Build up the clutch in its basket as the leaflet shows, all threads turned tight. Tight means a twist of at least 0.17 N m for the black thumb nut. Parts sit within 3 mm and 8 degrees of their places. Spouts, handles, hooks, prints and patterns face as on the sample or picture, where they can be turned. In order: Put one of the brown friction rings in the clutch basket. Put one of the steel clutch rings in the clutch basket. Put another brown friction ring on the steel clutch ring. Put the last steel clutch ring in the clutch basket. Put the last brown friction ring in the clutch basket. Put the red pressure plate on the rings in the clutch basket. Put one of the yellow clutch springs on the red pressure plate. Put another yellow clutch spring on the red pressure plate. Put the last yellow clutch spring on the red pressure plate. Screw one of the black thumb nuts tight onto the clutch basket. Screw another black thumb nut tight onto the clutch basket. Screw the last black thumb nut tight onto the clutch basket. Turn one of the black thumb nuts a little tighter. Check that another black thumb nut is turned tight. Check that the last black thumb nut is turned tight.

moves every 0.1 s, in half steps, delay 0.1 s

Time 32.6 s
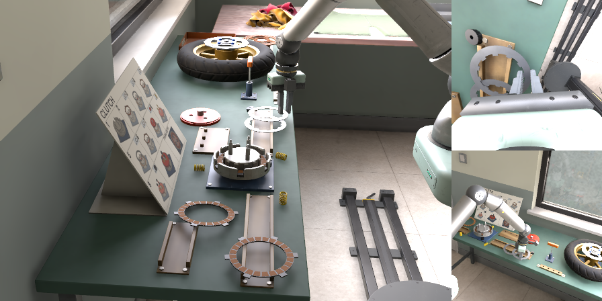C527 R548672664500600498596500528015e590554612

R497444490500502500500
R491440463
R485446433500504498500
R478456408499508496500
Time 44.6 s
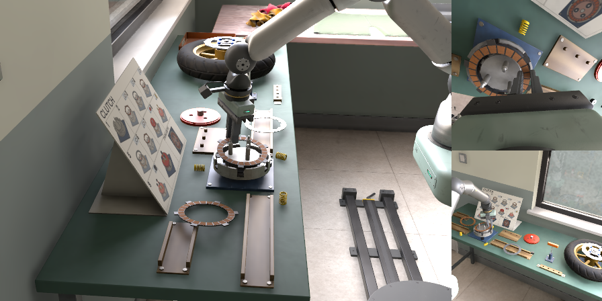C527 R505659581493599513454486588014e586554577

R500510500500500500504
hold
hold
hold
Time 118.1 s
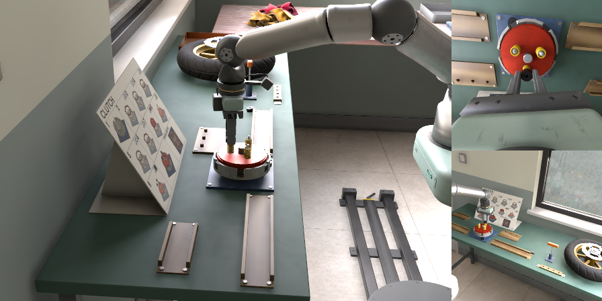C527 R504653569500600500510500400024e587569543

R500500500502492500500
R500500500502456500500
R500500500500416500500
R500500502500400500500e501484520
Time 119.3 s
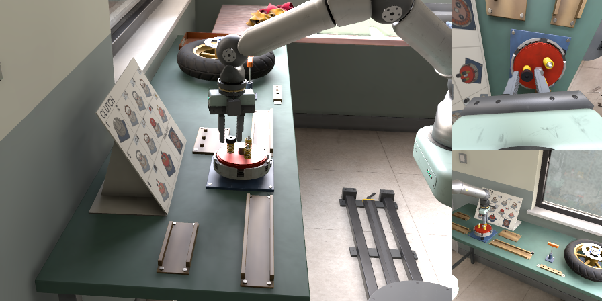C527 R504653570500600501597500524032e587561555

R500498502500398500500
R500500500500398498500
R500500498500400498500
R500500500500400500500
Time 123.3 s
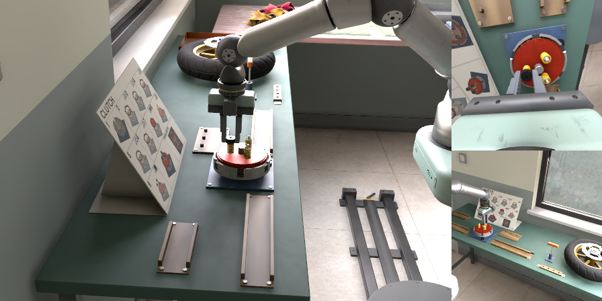C527 R504653569500600500598500478023e587562552

R498500500500608500500e500524470
R498500500500608500500
R498500500502608500500
R498500500500608500500
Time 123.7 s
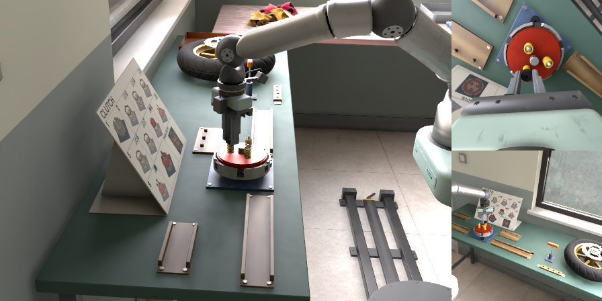C527 R504653569500600500550500413023e587567546

R498500500500600500500
R498500500500562500500
hold
hold
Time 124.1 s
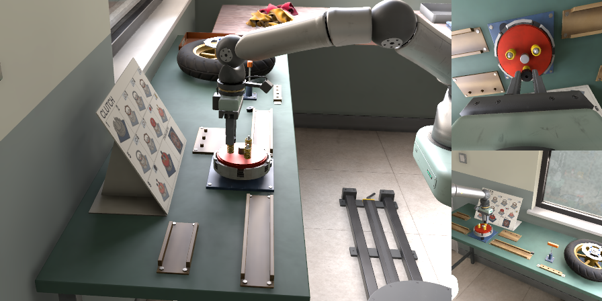C527 R504653569501600500484500401023e586571542

hold
R498500500500500500510
R498500500500500500509
hold
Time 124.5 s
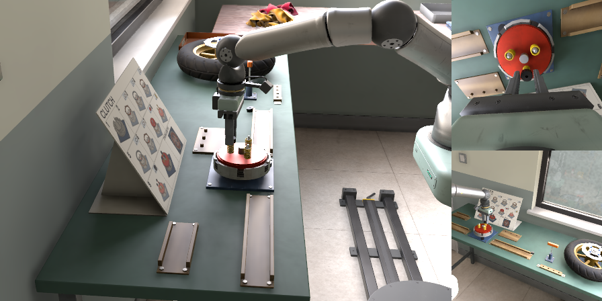C527 R504653569500600500482500402033e586571542

hold
R502500500500474500500
R502500500500430500500e501490508
R500500502500402500500
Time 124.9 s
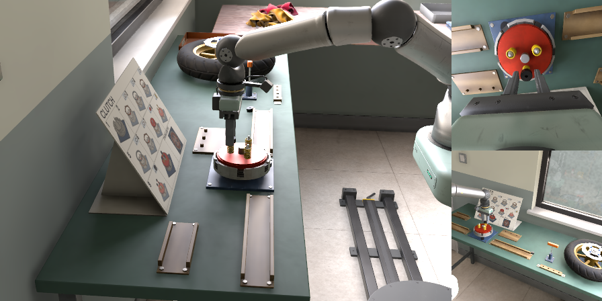C527 R504653569500600500498500400032e586570542

R500502502500394500500
R500500502500392500500
R500498500500392500500
R498498500500392500500
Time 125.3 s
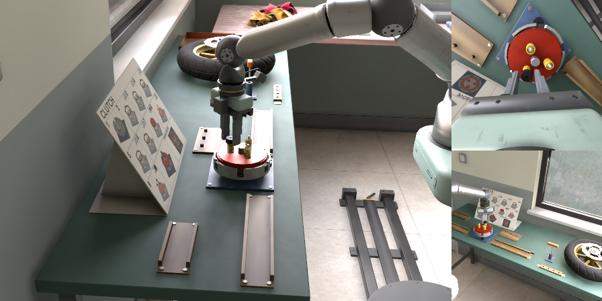C527 R504654570500600500572500430032e587566547

R500500500500394500500
R500500500500394500500e501484522
R500500500500392500500
R500500498500392500500
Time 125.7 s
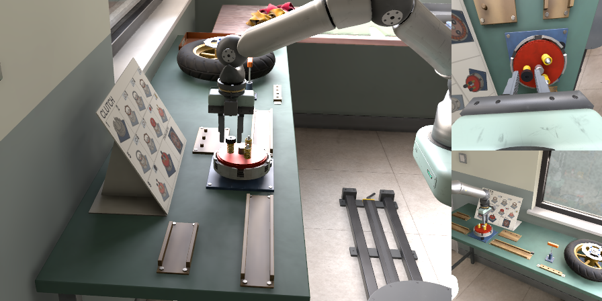C527 R504653570500600501600500506032e587562553

R500500500500394498500
R500500500500394498500
R500500500500392500500
R500500500498392500500
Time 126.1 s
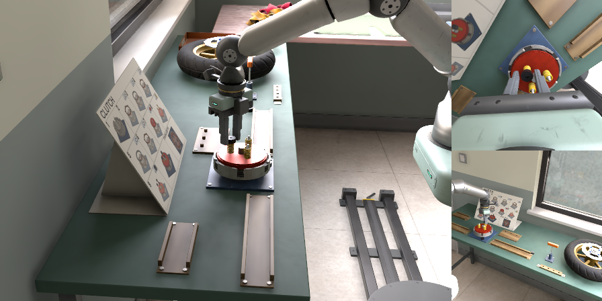C527 R504654569500600501563500578032e586559560

R500500500500394500500e497492527
R500500500500394500500
R502500498500394500500
R500500502500394500500
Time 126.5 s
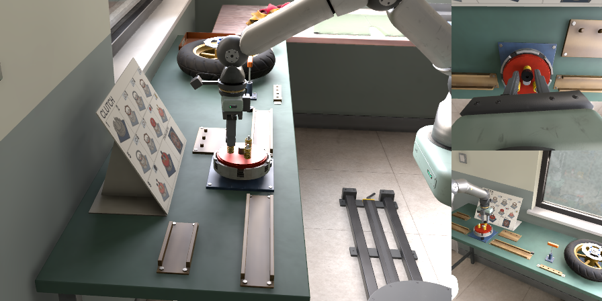C527 R504653569499600500485500599032e586556566

R500500500500392500500
R498500500500392500500
R500500500500392500500e495500525
R500500500500394498500
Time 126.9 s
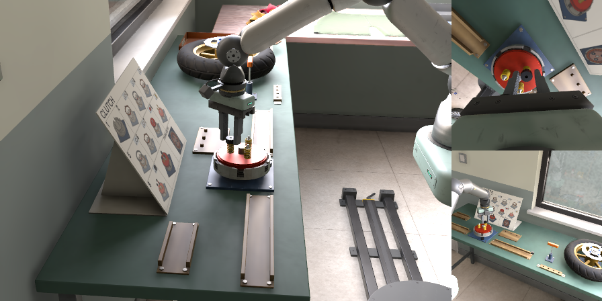C527 R504653570499600500417500555032e585555574

R500500500500394500500
R500500502500418500500
R502500500500462500500
R500500498500490500500
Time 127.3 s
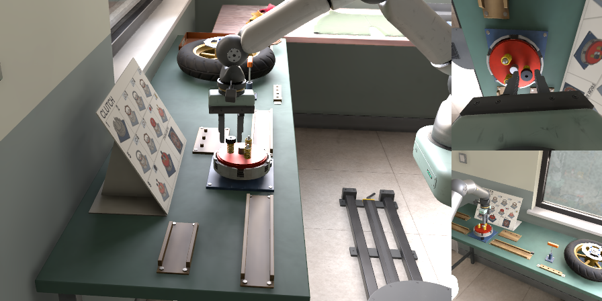C527 R504653570500600500400500491032e585555580

R500500500
R500500500500502500482
hold
hold
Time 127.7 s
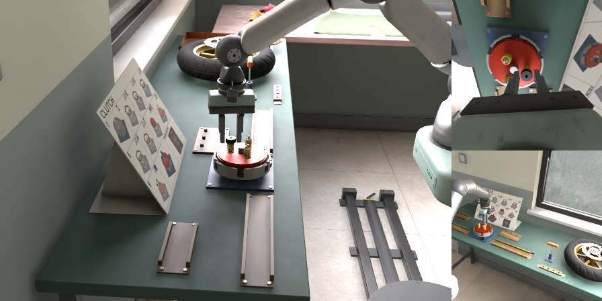C527 R504653569500600500400500490024e585555580

hold
R500500500500524500500
R500500500500568500500
R500500500500598500500
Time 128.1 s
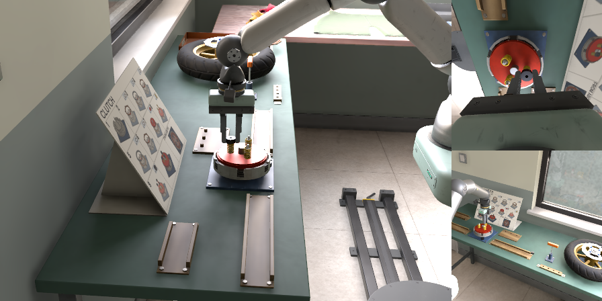C527 R504653569500600500400500505023e585555579

R498500500500608500500
R498500500500608500500
R498500500500608500500e503504463
R498500500500608500500
